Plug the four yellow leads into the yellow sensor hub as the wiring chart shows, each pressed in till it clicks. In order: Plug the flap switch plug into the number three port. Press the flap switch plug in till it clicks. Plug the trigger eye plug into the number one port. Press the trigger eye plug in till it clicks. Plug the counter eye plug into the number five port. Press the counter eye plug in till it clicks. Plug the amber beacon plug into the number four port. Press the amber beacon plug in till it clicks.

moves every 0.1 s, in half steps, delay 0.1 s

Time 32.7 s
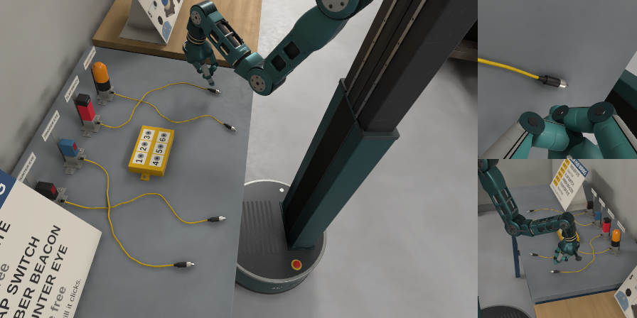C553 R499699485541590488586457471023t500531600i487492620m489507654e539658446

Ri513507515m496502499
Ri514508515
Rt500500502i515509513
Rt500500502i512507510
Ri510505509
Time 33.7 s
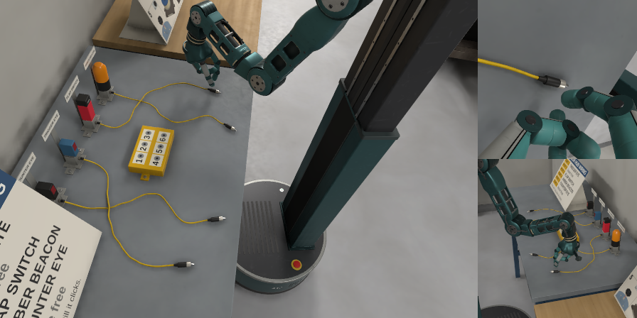C553 R499699485541590488586457471025t500529605i514508651m484509653e539658446

R500516502498498500500i501501501
R500534502t500500501
R500546502498498498500
R500548502t500500502
R500536500
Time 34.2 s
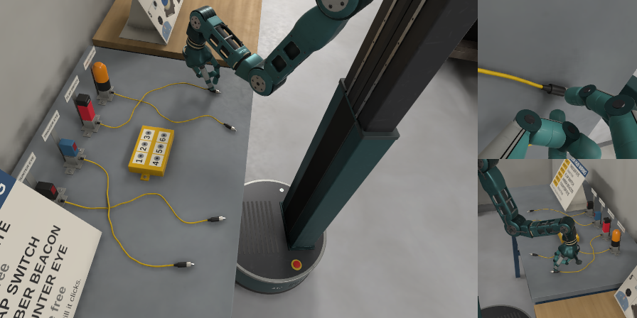C553 R499705485542590487586456473027t500529605i516509652m484509653e539658446

R502522500500500502500
hold
R500506500
Rm501499500
Ri500500501
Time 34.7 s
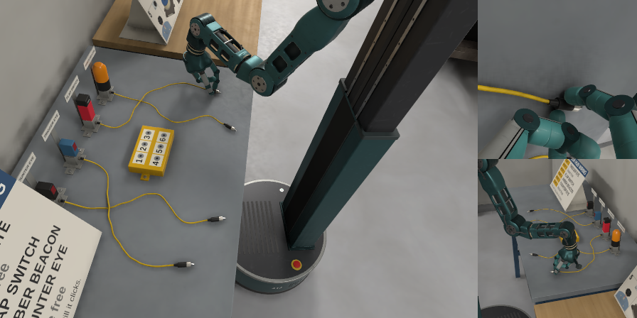C553 R499710485542590487586456473027t500529606i516509652m484509652e539658446

Rm502499500
hold
R500504500498500500500i500500501m503498499
hold
Ri500500499m500500499
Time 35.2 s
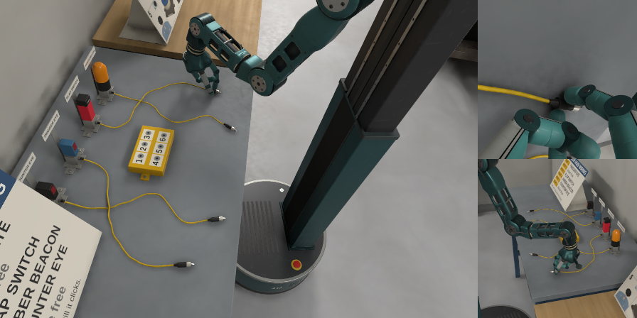C553 R499710485542590486586456474026t500529606i515509653m486508652e539658446

Rm498501500
hold
Ri500500501m499501501
Rm498501502
R500500500i500500502m497502503
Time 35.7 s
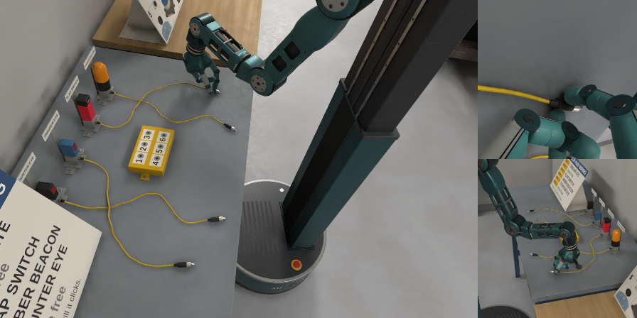C553 R499710485542590486586456473026t500529607i515509652m485509652e539658446

Ri500500502
R500502500
Rm498501500
Ri501501501m500500499
Ri501500499m502499498
R500498500i501501498m502499499
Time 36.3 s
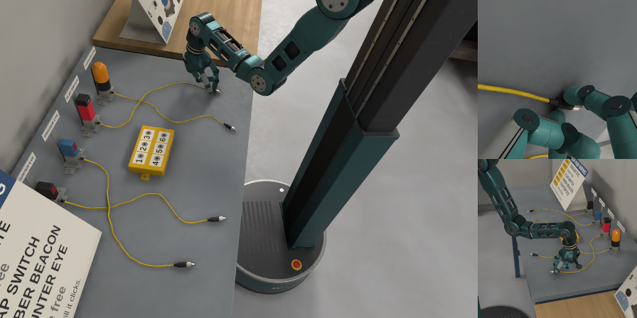C553 R499710485542590486586456473027t500529607i515509653m483510653e539658446

R500492500i501501497
R500490500i501501499
Ri500500501
hold
hold
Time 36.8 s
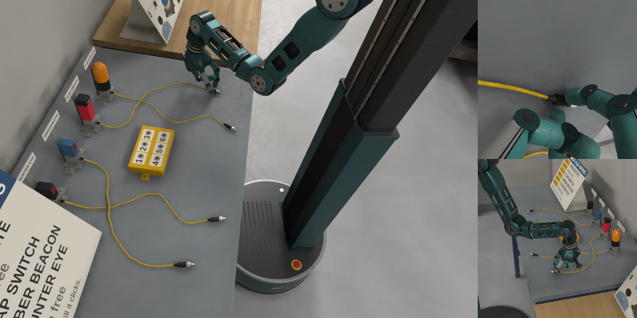C553 R499708485542590486586456474027t500529606i516509652m484509653e539658446

hold
hold
hold
hold
hold
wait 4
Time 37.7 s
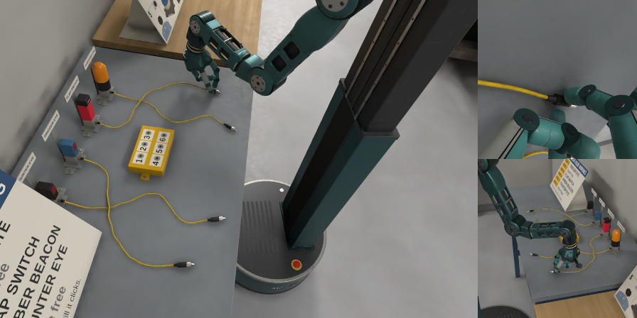C553 R499708485542590486586456474027t500529607i516509652m484509653e539658446

hold
R500504500502502500500
R500506500502504500500
R502510500
R502510500
R500506500
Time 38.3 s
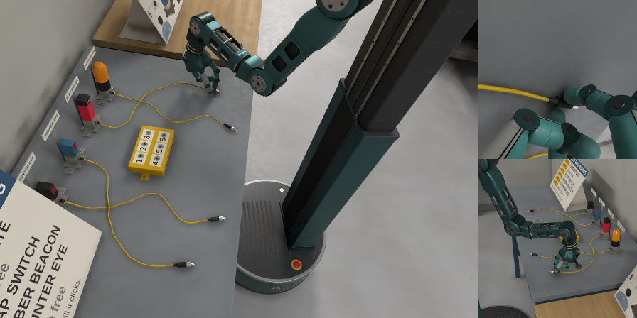C553 R499710485542590486585456472027t500529606i516509652m484509653e540658446

hold
hold
R500506500i500500501
hold
R500508500
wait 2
R500506500
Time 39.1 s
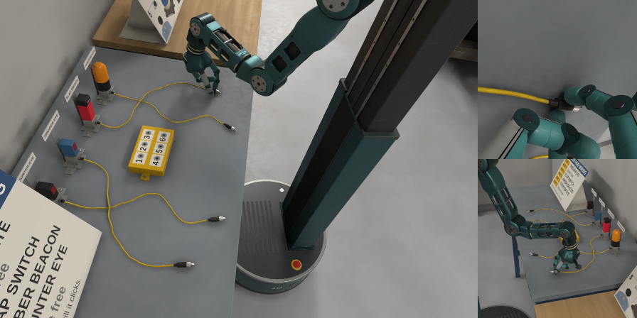C553 R499710485542590486585456471027t500529607i515509652m484509653e539658446

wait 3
Ri501500500
R500506500500500500500
Rm501499500
hold
hold
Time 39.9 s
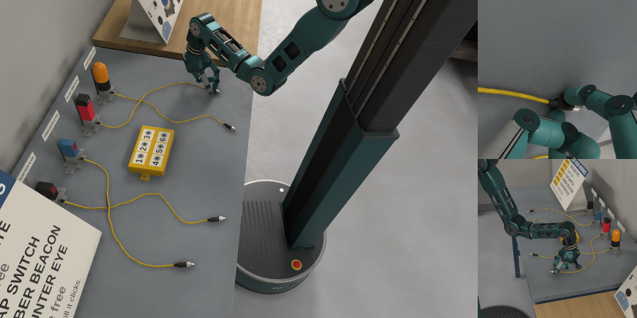C553 R499710485542590486585456471027t500529607i515509652m484509652e539658446

hold
hold
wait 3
Ri483490491m516491492
Ri483490490m518490490
R500506500
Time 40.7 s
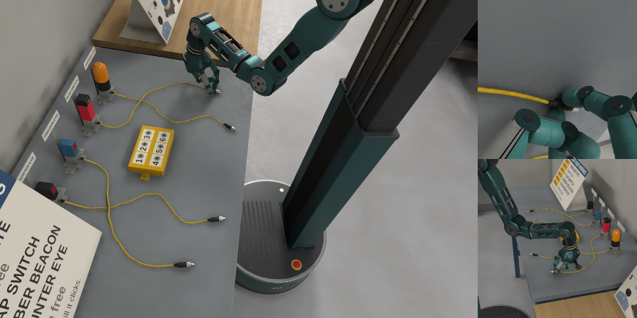C553 R499710485542590486585456471021t500529606i510506650m488507651e539658446

Ri489494493m514492492
Rm513492492
hold
Rt500500499
Rt500500498
Rm512492493
hold
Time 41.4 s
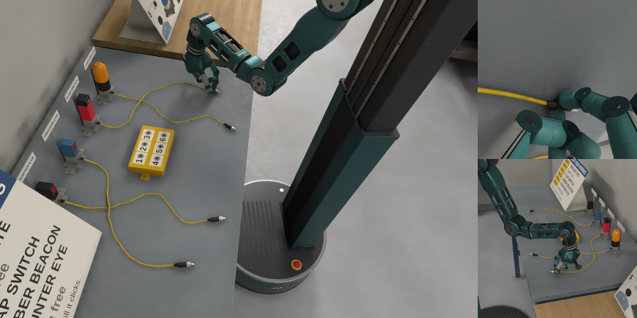C553 R499710485542590486585456471020t500529605i510506650m488507651e539658446

hold
hold
R498498500
R498492500
R500492500
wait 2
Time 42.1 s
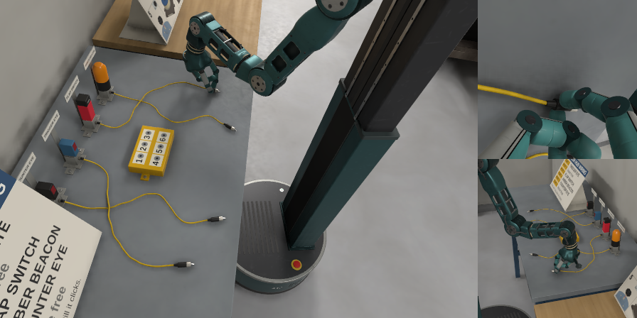C553 R499709485542590486585456471020t500529605i510506650m488507651e539658446

R500500500
Ri489494496m510494498
Ri483490488m518490488
hold
Rt500500501
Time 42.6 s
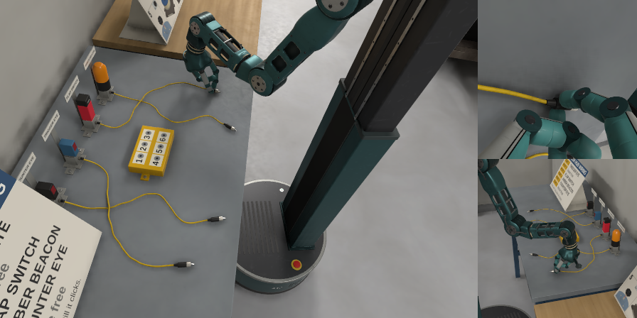C553 R499709485542590486585456471020t500529605i510506650m489507651e539658446

Rt500500502
Rm517490489
hold
hold
hold
hold
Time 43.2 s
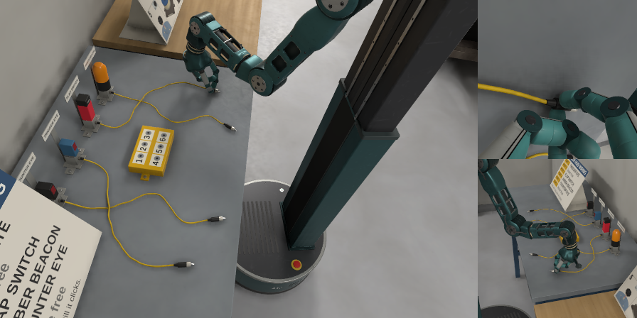C553 R499709485542590486585456471020t500529607i510506650m489507651e539658446

R500492498500500502500
R496484496500498504500
R488474490496492512500
R478470480492484524500
R466472466490478536500
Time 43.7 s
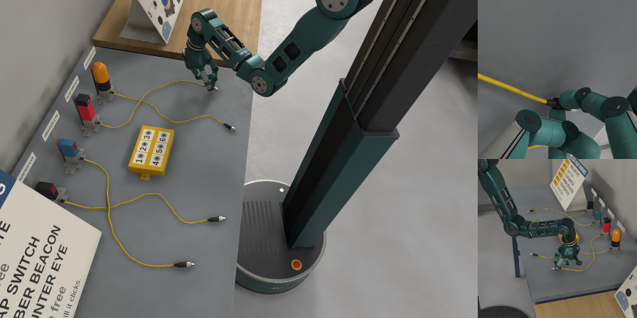C553 R496704483534593486590464478020t500529606i510506650m489507651e541659445

R456478454488472544500
R451486446486470550500
R447490441485472554500
R447490437485472554500
R447490431485474554500
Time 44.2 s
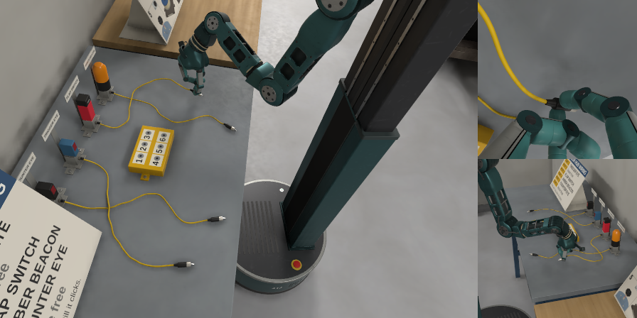C553 R482700468495598479600506505020t500529607i510506650m489507651e549662438

R447488429485474556500
R449486425485476558500
R449482423487478558500
R451478422487478558500
R453476418487478558500
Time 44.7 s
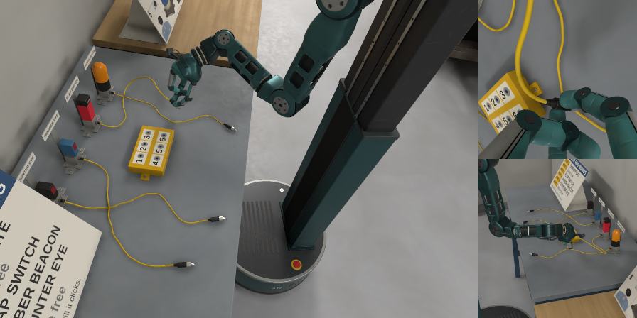C553 R467695448455581463580555523020t500529606i510506650m489507651e557664431

R457476418489482558500
R459480418489484558500
R465488422489488556500
R473500440492494544500
R482512460494498530500
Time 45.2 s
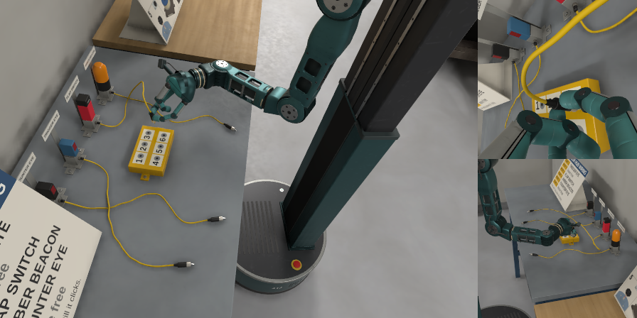C553 R456690427428549450542587525020t500529607i510506650m489507651e560665427

R490514480496498516500
R496512494
R500508500500500502500
hold
hold
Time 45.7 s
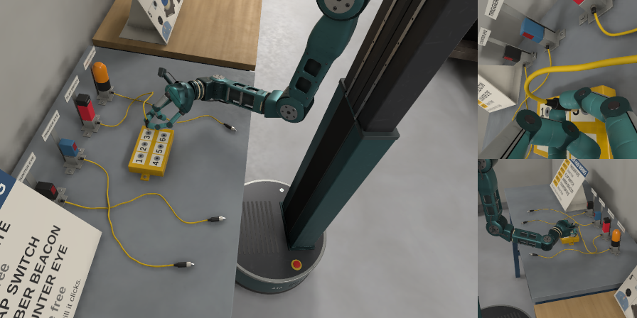C553 R455693425425543449535591523020t500529606i510506650m489507651e559664428

hold
hold
hold
hold
hold
hold
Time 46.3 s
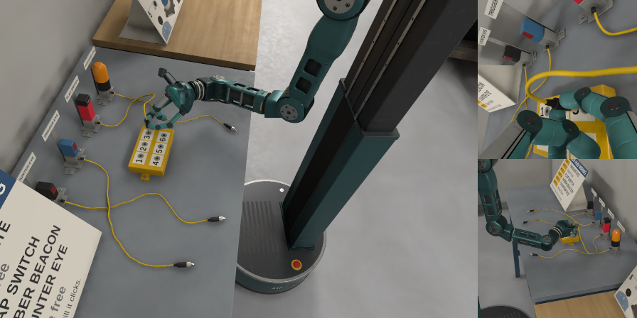C553 R455693425425543449536590523020t500529607i510506650m489507651e559664427

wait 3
R498502500
R498506500
R498508500
R500510500
R500508500
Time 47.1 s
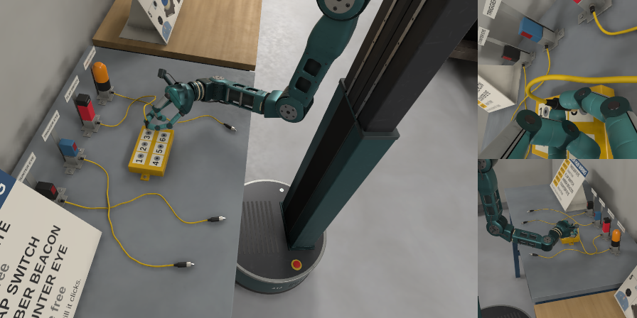C553 R455694425425543449536590523020t500529607i510506650m489507651e559664428

R500508500
R500510500
R500510500
R500512500
R500512500
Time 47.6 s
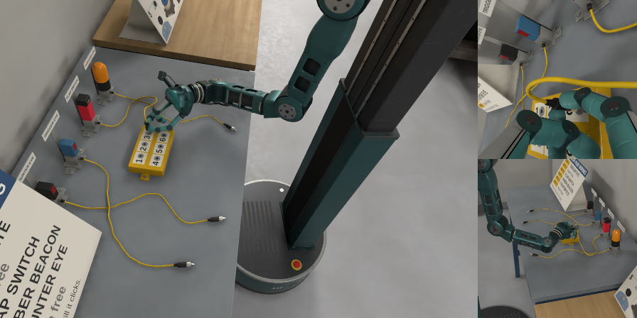C553 R455696425425542449535591523020t500529606i510506650m489507651e558664428

R500514500
R498514500
hold
hold
hold
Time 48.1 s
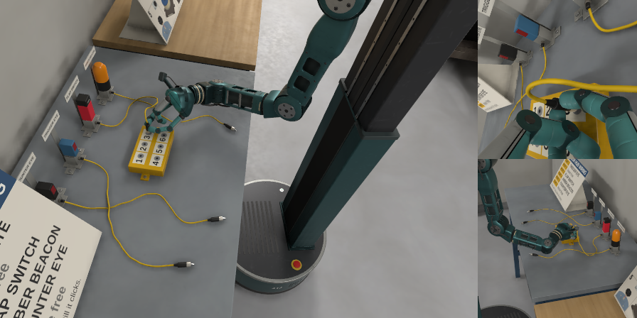C553 R455697425425542449535591523020t500529607i510506650m489507651e557664429

hold
Rt500500498i509505499m491505499
hold
Rt500500499i509505498m491505498
Rt500500501i511506500m490506500
Rt500500502i505503503m496502503
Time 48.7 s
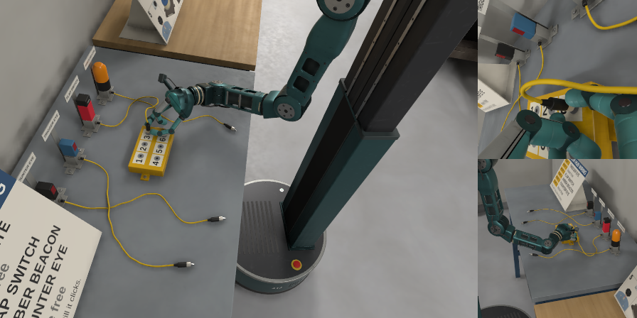C553 R454698425425543449536590523032t500529605i518510648m481511649e557664429

Ri502501504m499500503
R502500500m502499503
Ri498499502
Rm502499501
hold
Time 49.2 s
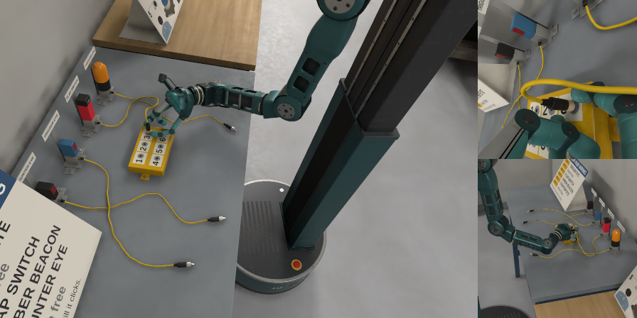C553 R455698425425543449536590524037t500529607i522513652m478512652e557664429

hold
R500488500
R500476500
R500470500
R500472502
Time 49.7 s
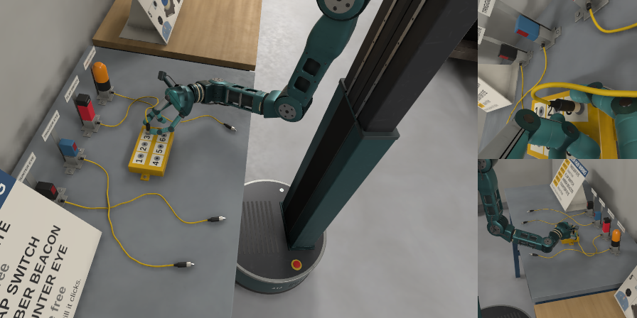C553 R455694425425543449536590524035t500529607i521512652m480512653e559664428

R500484500
hold
R500500500
hold
Ri491495500m509495500
Ri491495501m509495501
Ri491495501m509495501
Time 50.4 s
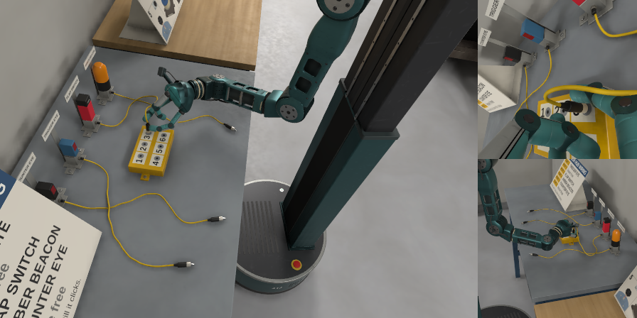C553 R455692425425543449536590524033t500529607i520511653m481511653e559664428

Ri491495499m508495499
hold
hold
Ri493496498m506497498
Ri491495496m508495496
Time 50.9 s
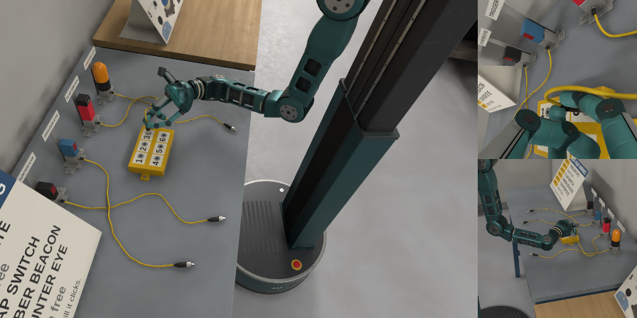C553 R455692425425543449536590524019t500529607i510506654m490506654e559664428

Ri489493495m511494495
Ri487492493m513493493
Ri486492491m514492491
Rt500500498i485491490m515491490
hold
